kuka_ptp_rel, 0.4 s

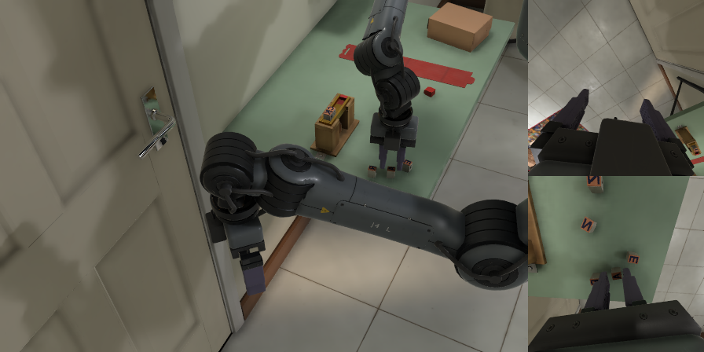R joints -2 72 -54 123 -48 -44 55, 174 -323 845, -1 0 -100, -87 50 1, 26. L joints 37 -15 -25 73 10 -112 20, 563 -14 1054, 0 0 -100, 0 -100 0, 94. Torso joints 557. Base. Camera 616 544 1806, -12 -69 -72, -96 26 -9

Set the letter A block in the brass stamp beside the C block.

R: PTP_REL {A1 -0.63, A2 -1.86, A3 -0.78, A4 -3.08, A5 2.91, A6 -0.11, A7 -3.42}
L: PTP_REL {A1 -0.03, A2 0.03, A3 -0.01, A4 0.06, A5 0.00, A6 -0.03, A7 0.00}
